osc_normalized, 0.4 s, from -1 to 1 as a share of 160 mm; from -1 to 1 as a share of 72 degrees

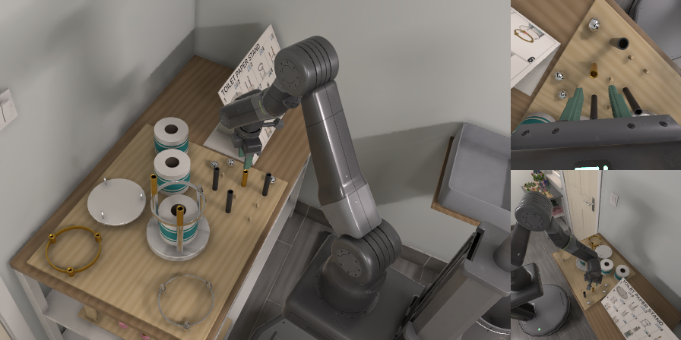R 509 -212 888, 0 0 -100, -79 62 0, 39. Base. Camera 39 702 2066, 27 -58 -76, -83 -54 11

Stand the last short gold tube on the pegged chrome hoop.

[-0.025, -0.065, -0.157, 0.000, 0.000, 0.000, 0.29, 0.000, 0.000, 0.000]
